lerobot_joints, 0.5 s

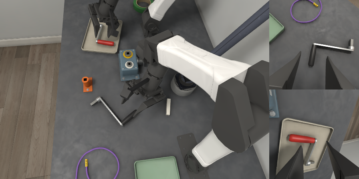R joints -4 -29 139 44 92 75, 299 -278 900, 42 -6 -90, 89 20 40, 57. L joints 73 11 106 75 120 -78, 254 85 931, 42 33 -84, 47 -88 -12, 60. Camera 289 248 1451, -12 -39 -91, -98 22 3
{"right_j1.pos": -3.8, "right_j2.pos": -28.9, "right_j3.pos": 139.4, "right_j4.pos": 44.3, "right_j5.pos": 91.6, "right_j6.pos": 75.1, "right_grip.pos": 76, "left_j1.pos": 72.8, "left_j2.pos": 11.4, "left_j3.pos": 106.2, "left_j4.pos": 75.4, "left_j5.pos": 119.9, "left_j6.pos": -77.6, "left_grip.pos": 80}

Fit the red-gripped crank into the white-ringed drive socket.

{"right_j1.pos": 8.5, "right_j2.pos": -29.9, "right_j3.pos": 140.6, "right_j4.pos": 43.7, "right_j5.pos": 103.1, "right_j6.pos": 49.5, "right_grip.pos": 72, "left_j1.pos": 72.8, "left_j2.pos": 11.4, "left_j3.pos": 106.2, "left_j4.pos": 75.8, "left_j5.pos": 119.9, "left_j6.pos": -77.6, "left_grip.pos": 80}
